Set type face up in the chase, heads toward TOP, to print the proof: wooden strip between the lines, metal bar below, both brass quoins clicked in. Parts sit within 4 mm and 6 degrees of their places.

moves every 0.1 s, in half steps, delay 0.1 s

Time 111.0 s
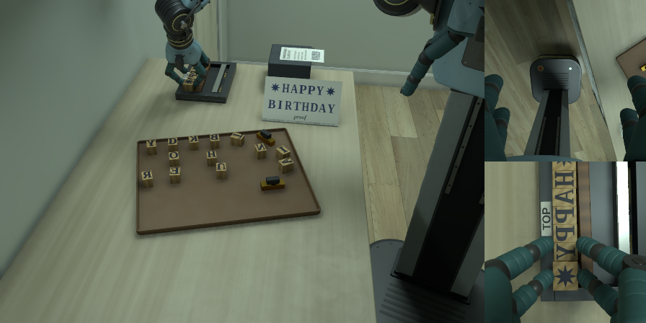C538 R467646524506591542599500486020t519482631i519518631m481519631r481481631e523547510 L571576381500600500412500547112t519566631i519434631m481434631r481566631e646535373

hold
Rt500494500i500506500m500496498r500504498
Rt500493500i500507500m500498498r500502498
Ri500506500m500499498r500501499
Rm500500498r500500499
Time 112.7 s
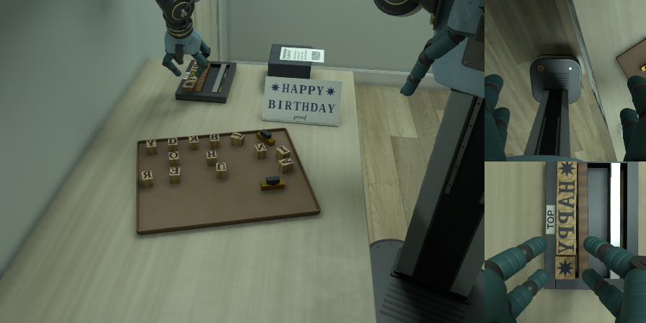C538 R467638522504590543600500491034t519475631i519525631m481525631r481475631e526543511 L571575382500600500412500547112t519566631i519434631m481434631r481566631e646534373

R472464403510416502500
R468478390511406503500
R467488383511400503500
R468494382510400505500
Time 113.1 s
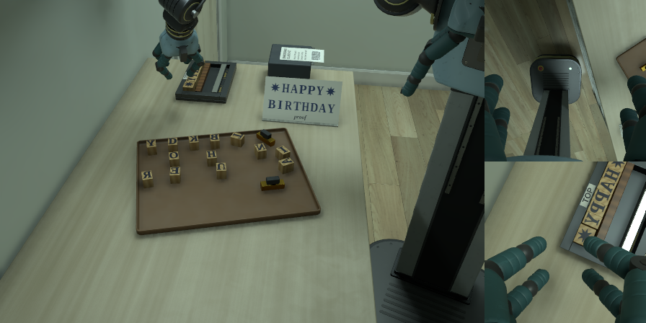C538 R461632507483588545594500535034t519475631i519525631m481525631r481475631e528539509 L571576381500600500412500547112t519566631i519434631m481434631r481566631e646534373

R468496379510398507500
R471498379508398509500
R471498379507398510500
R474500379504398510500
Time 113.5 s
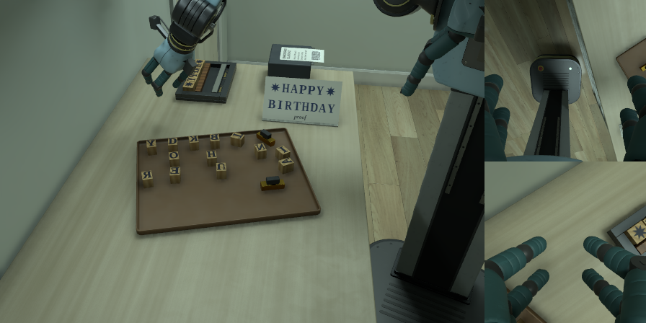C538 R455631488458584533561499579034t519475631i519525631m481525631r481475631e527538507 L571576381500600500412500547112t519566631i519434631m481434631r481566631e646534373

R475504380502398511500
R475518380501398513500
R477534385500402511500
R483548409498422510500
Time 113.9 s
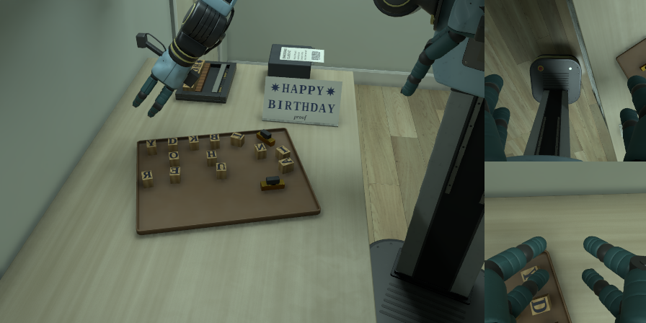C538 R450633468442581507510499599034t519475631i519525631m481525631r481475631e525539507 L571576381500600500412500547112t519566631i519434631m481434631r481566631e646534373

R489552439498446507500
R497538467498470504500
hold
hold
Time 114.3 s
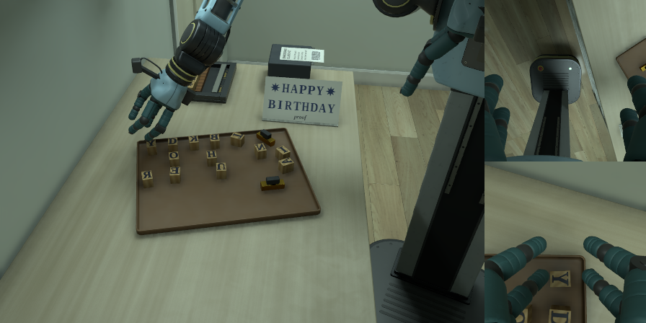C538 R448640458440579489481499598034t519475631i519525631m481525631r481475631e521546506 L571576381500600500412500547112t519566631i519434631m481434631r481566631e646534373

hold
R503500500
hold
hold
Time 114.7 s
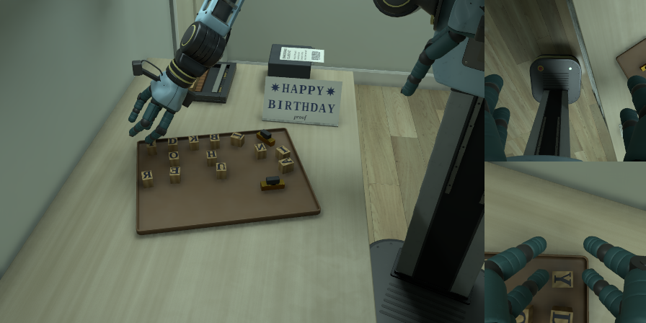C538 R448641457440579488479499598034t519475631i519525631m481525631r481475631e521547506 L571576381500600500412500547112t519566631i519434631m481434631r481566631e646534373

R504506499
R507514496
R507524496
R506530497
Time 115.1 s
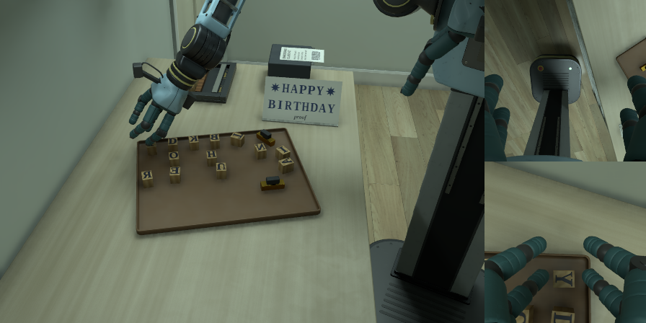C538 R448642457439579488479500598034t519475631i519525631m481525631r481475631e521547506 L571576381500600500412500547112t519566631i519434631m481434631r481566631e646534373

R506528500
R504522502
hold
hold
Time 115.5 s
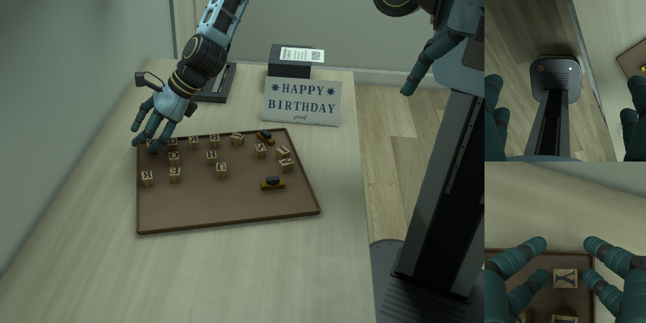C538 R449647456440579488479499598034t519475631i519525631m481525631r481475631e519551506 L571576381500600500412500547112t519566631i519434631m481434631r481566631e646534373

hold
R503500500
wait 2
Rt500505500i500495500m500495500r500505500
hold
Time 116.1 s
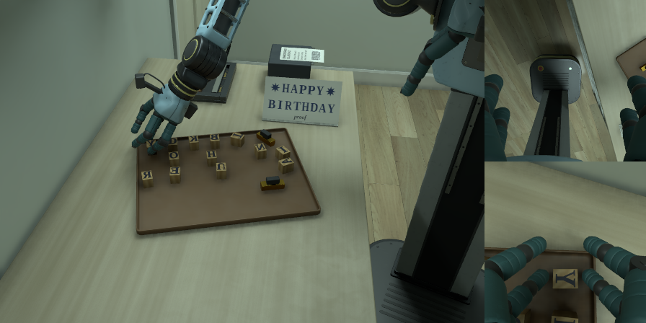C538 R449647456439579488479499598033t519475631i519525631m481525631r481475631e519552506 L571576381500600500412500547112t519566631i519434631m481434631r481566631e646534373

Rt500505500i500495500m500495500r500505500
Rt500502499i500497499m500497499r500503499
Rt500506498i500490497m500490497r500510497
Rt500511496i500483494m500483494r500517494
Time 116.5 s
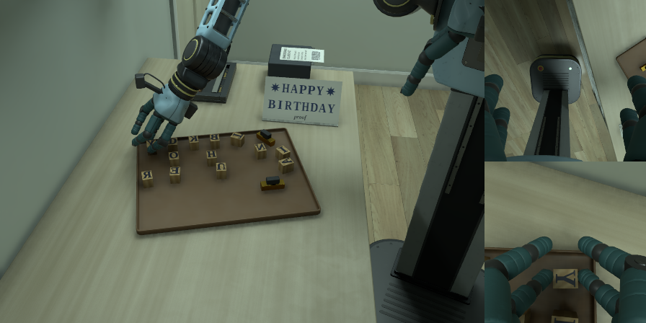C538 R449647456440579488479499598020t519482630i519518630m481520631r481481631e519552506 L571576381500600500412500547112t519566631i519434631m481434631r481566631e646534373

Rt500513495i500480492m500478491r500522491
Rt500508497i500487495m500480492r500520492
R503496500t500491504i500513505m500500501r500500501
R503486500
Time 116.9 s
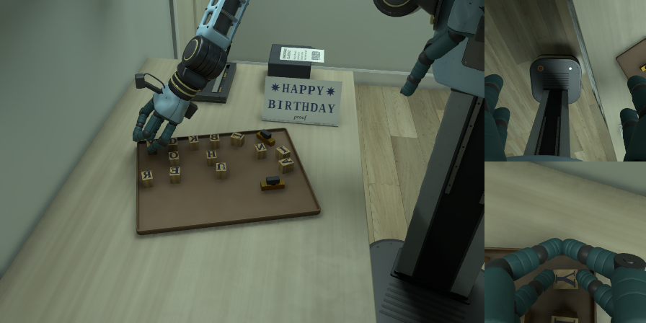C538 R449647456440579488479499598000t519490628i519506627m481519631r481481631e519552506 L571576381500600500412500547112t519566631i519434631m481434631r481566631e646534373

R503472500
R503450500i500506502m500498500
R505432506499498499500
R516422529500484500500m500497499r500503499
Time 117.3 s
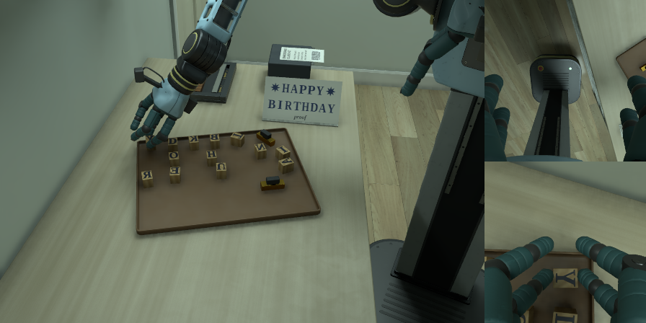C538 R449641456440579487479500598020t519482631i519518631m481520632r481480632e521547506 L571576381500600500412500547112t519566631i519434631m481434631r481566631e646534373

R529424560500466500500
R545442600500442500500m500496499
R558460632500422500500r500503499
R569476652499410501500r500504499
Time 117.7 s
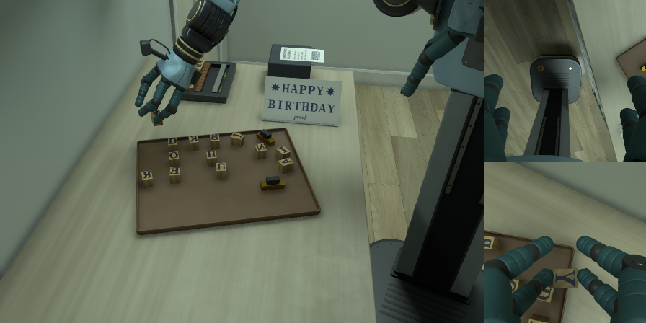C538 R454632469445579473455500589021t519482631i519518631m481519632r481480632e532532507 L571575381500600500412500547112t519566631i519434631m481434631r481566631e646534373

R576484662500406500500m500496499
R581492665501404499500
R584500665503404497500r500505499e480530514
R584516662502404496500e454558513
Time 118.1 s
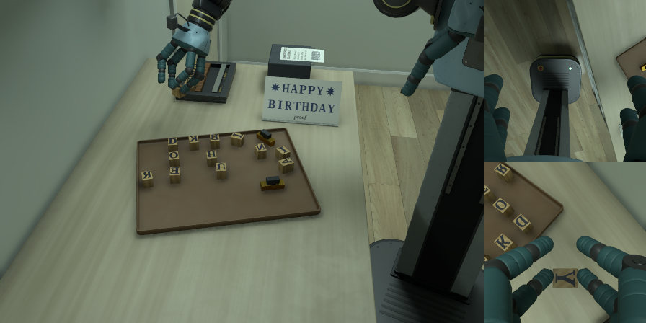C538 R464630490461578451421499561021t519482631i519518631m481519632r481480632e535528507 L571576381500600500412500547112t519566631i519434631m481434631r481566631e646534373

R579530654502410496500m500495499e444582520
R563544619500430497500r500505498
R543550578501454499500m500495498
R526540539
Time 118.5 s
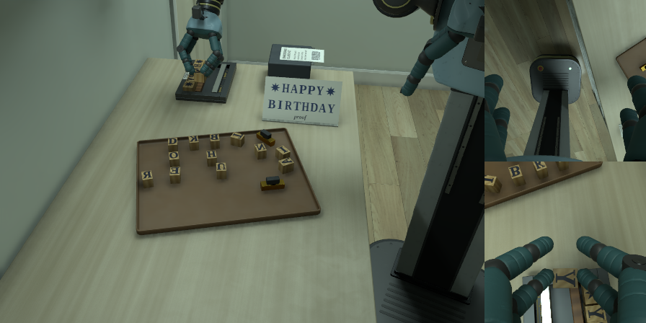C538 R475635512487578439402499521021t519482631i519518631m481519632r481481631e529538510 L571576382500600500412500547112t519566631i519434631m481434631r481566631e646534373

R514524517501488499500m500494498r500506498
hold
hold
hold
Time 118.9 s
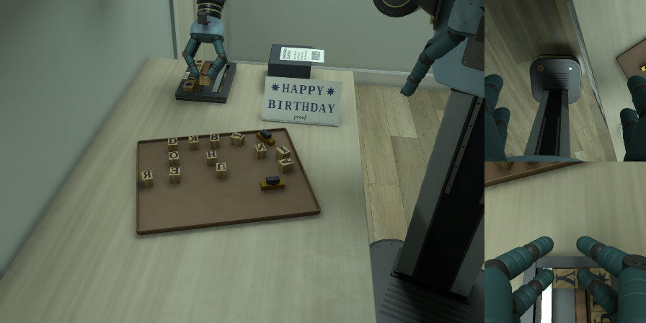C538 R477639515492578439401500513021t519482631i519518631m481519631r481481631e526544512 L571576381500600500412500547112t519566631i519434631m481434631r481566631e646534373

hold
hold
R506498500m500493498r500507498
R506498500501502501500
hold
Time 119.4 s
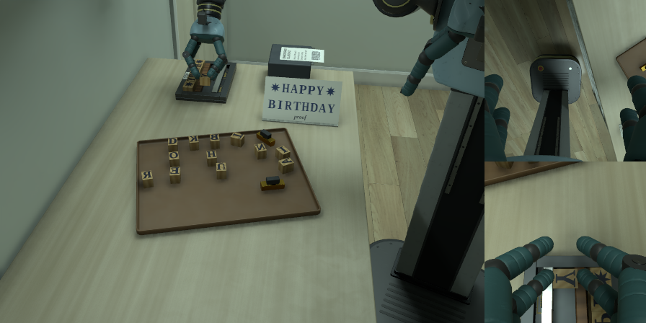C538 R478639515492579439401500513021t519482631i519518631m481519631r481481631e526544512 L571576381500600500412500547112t519566631i519434631m481434631r481566631e646534373

R504502502500502497500
R499510501498500480500
R496518501495500466500e457562483
R493522501497500467500m500492498e458564482
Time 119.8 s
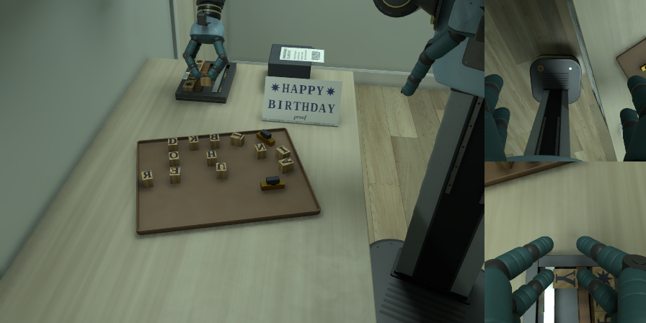C538 R478640515495579439401505514021t519482631i519518631m481519631r481481631e525545511 L571575381500600500412500547112t519566631i519434631m481434631r481566631e646534373

R496520501496500479500r500508498
R497512500
R499506501500500500500
R503502500502500511500
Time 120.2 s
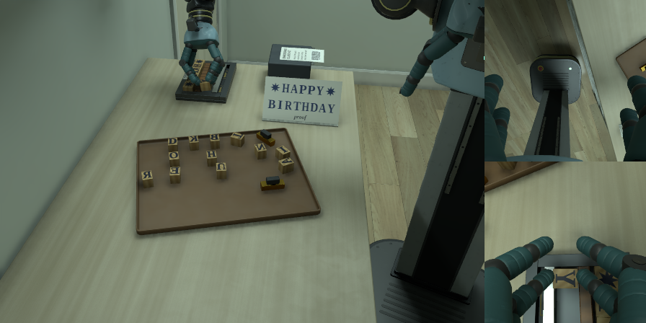C538 R476643515505578437402517513021t519482631i519518631m481519631r481481631e520553509 L571576381500600500412500547112t519566631i519434631m481434631r481566631e646535373

R508502500502500523500
R513504499503500527500
R513504499503500527500r500509498
R511506498502500520500
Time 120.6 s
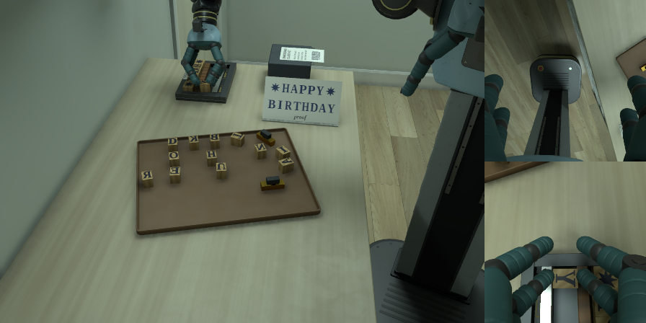C538 R477644515497579438401506513021t519482631i519518631m481519631r481481631e521551510 L571576381500600500412500547112t519566631i519434631m481434631r481566631e646535373

R507508496m500491498
R504506496m500491497r500509497
hold
hold
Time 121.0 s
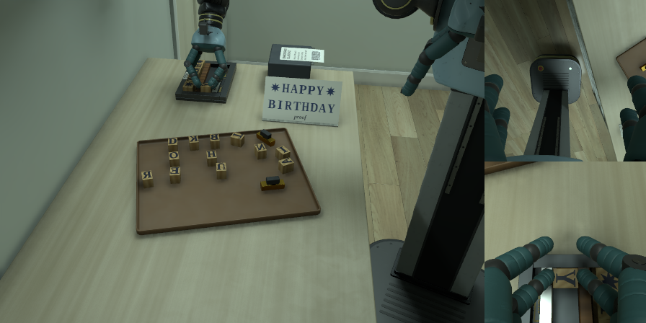C538 R478645514491579439401500514021t519482631i519518631m481519631r481481632e523548510 L571576381500600500412500547112t519566631i519434631m481434631r481566631e646535373

hold
Rm500490497
hold
Rt500495500i500506500m500496497r500503497
Rt500493500i500507500m500498497r500501497
Rm500500498r500500498
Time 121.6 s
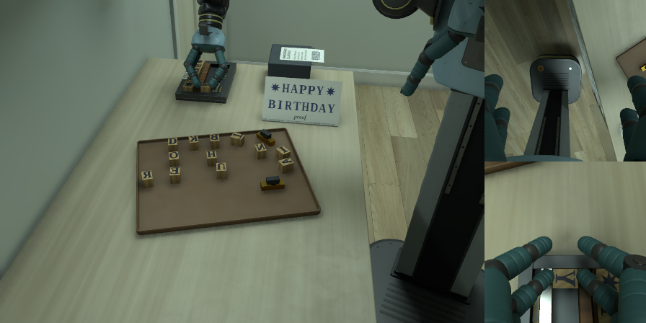C538 R478645514491579439401500514029t519477631i519522631m481519630r481480630e523548510 L571576381500600500412500547112t519566631i519434631m481434631r481566631e646535373

Rm500500499r500499499
Rm500501500r500499499
Rm500502500r500498500
Rm500503501r500498501
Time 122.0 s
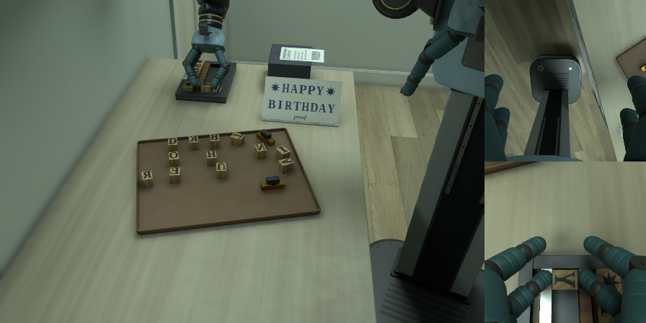C538 R478645514491579439401500514034t519475631i519525631m481521630r481479629e523548510 L571576381500600500412500547112t519566631i519434631m481434631r481566631e646535373

Rm500504501r500497501
R503496500r500497501
R503488500r500498501
R503476500
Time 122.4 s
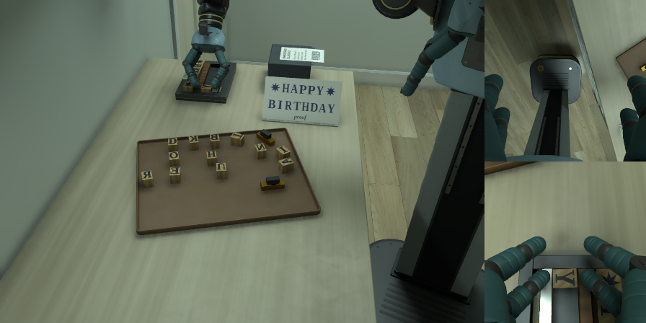C538 R478645514491579439401500514034t519475631i519525631m481524630r481476630e523548510 L571576381500600500412500547112t519566631i519434631m481434631r481566631e646535373

R503462500
R507450496
R519440474500494500500
R537438446500488500500
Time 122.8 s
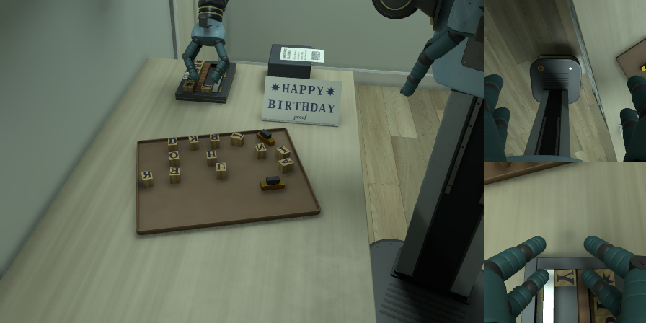C538 R478639514491579439401500514034t519475631i519525631m481524631r481475631e524545509 L571576381500600500412500547112t519566631i519434631m481434631r481566631e646535373

R556450411500478500500e524426455
R573466385500472500500e521428444
R583482367499468499500
R588492360499466499500
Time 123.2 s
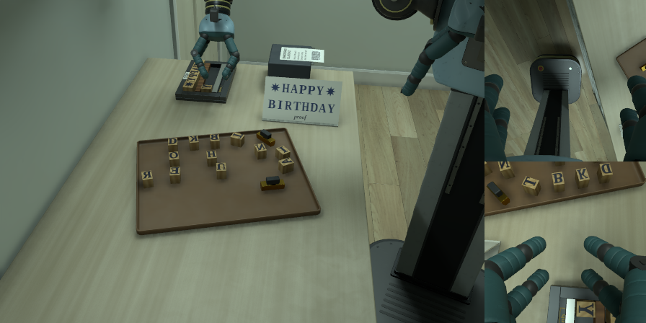C538 R486632500497579439400499503034t519475631i519525631m481524631r481475631e528533503 L571575381500600500412500547112t519566631i519434631m481434631r481566631e646535373

R591498357499466499500
R592498356499466499500
R593498357499466499500
R593498357499466499500e526470478
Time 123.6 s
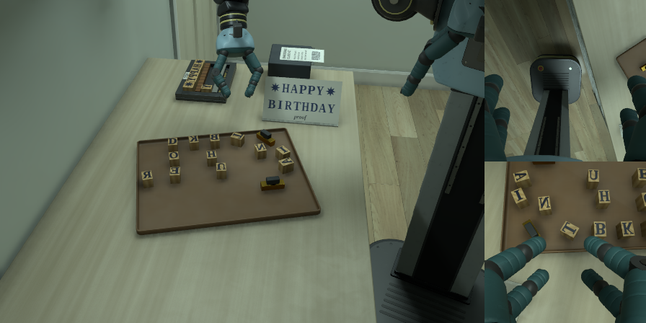C538 R502631475510579440401499483034t519475631i519525631m481524631r481475631e534522494 L571576381500600500412500547112t519566631i519434631m481434631r481566631e646534373

R593500357499466499500e525482504
R591504357500466500500e517492512
R589518361500466500500e491510505
R583532370499468501500
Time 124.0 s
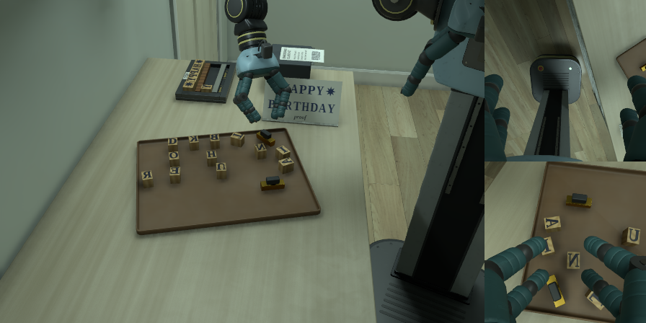C538 R514632455520579442405500468034t519475631i519525631m481524631r481475631e537520493 L571576381500600500412500547112t519566631i519434631m481434631r481566631e646534373

R564546399497476500500
R543550432
R524538464
hold
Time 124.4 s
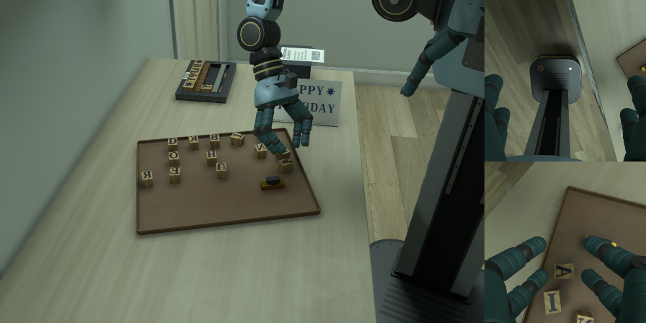C538 R524639440527579445410500456034t519475631i519525631m481524631r481475631e531525493 L571576381500600500412500547112t519566631i519434631m481434631r481566631e646535373

R507506496
hold
hold
hold
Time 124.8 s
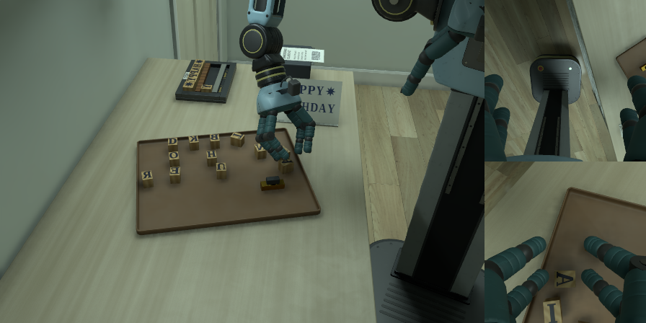C538 R525641438527579445410500456034t519475631i519525631m481524631r481475631e528527493 L571575381500600500412500547112t519566631i519434631m481434631r481566631e646534373

R501506504500498500500
R501516504e485512492
R503524506e478518488
R503530503501498501500
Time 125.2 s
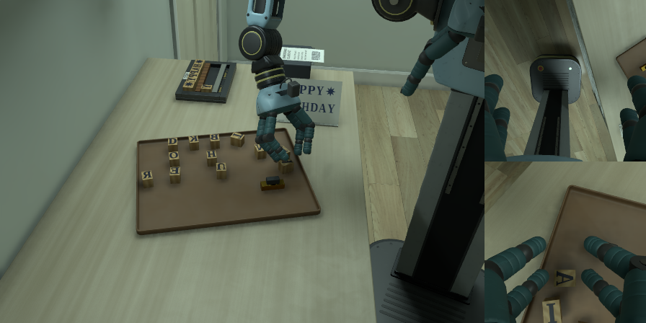C538 R525642439528579445411500455034t519475631i519525631m481524631r481475631e528528493 L571576382500600500412500547112t519566631i519434631m481434631r481566631e646535373

R503528503
R501522501e482518492
R501512501500500500500e489510491
hold
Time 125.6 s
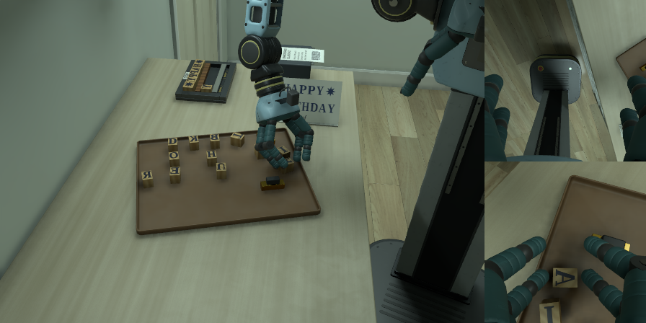C538 R525647439528579445411500454034t519475631i519525631m481524631r481475631e524531491 L571576381500600500412500547112t519566631i519434631m481434631r481566631e646534373

hold
hold
hold
Rt500505500i500494500m500496501r500505500
hold
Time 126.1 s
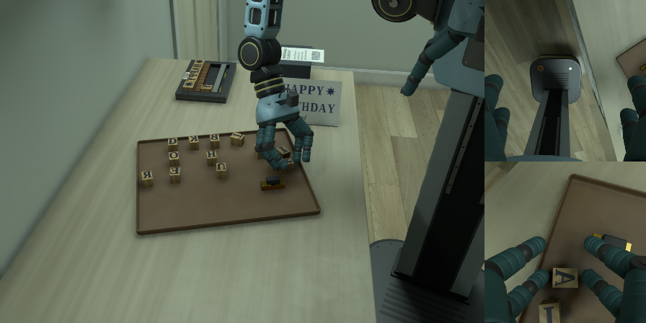C538 R525647439528579445411500454034t519475631i519525631m481524631r481475631e523532491 L571576381500600500412500547112t519566631i519434631m481434631r481566631e646534373

Rt500505500i500494500m500496500r500505500
Rt500502499i500497499m500497499r500503499
Rt500507498i500490497m500490497r500510497
Rt500511496i500483494m500482494r500517494
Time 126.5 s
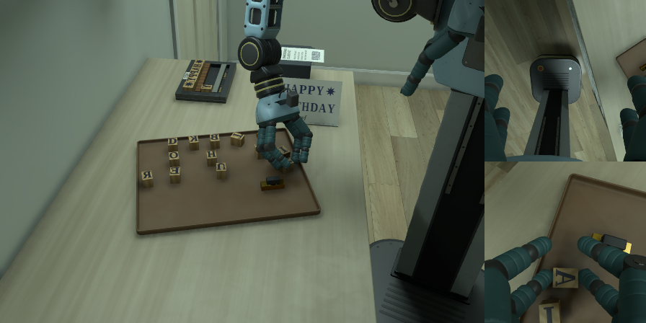C538 R525647439528579445411500454019t519482630i519517630m481520631r481481631e523532491 L571576381500600500412500547112t519566631i519434631m481434631r481566631e646534373

R503492500t500513495i500480491m500478491r500522491
R503482500t500496502i500507503m500499501r500500501
R503462500i500513505r500500501
R503442500
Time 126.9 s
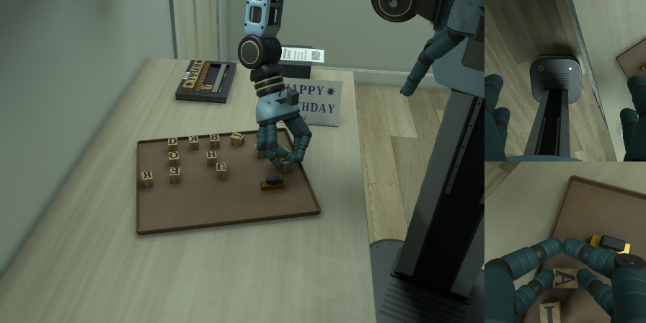C538 R525646439528579445411500454006t519487629i519509628m481519631r481480631e524531491 L571576381500600500412500547112t519566631i519434631m481434631r481566631e646534373

R488426508500504500500r500502500
R461420520500510500500m500498499e558444489
R424430542500520500500r500503499e547464506
R388450565500528500500m500497499e521488516
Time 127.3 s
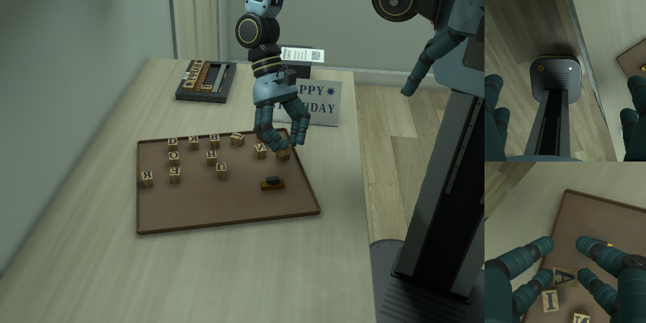C538 R521635441526579445410500457019t519482631i519518631m481520632r481480632e532522488 L571576381500600500412500547112t519566631i519434631m481434631r481566631e646534373

R370472592500534500500m500497499r500504499
R366486615500538500500
R380494635499538501500r500504499
R398496651500538503500m500496499
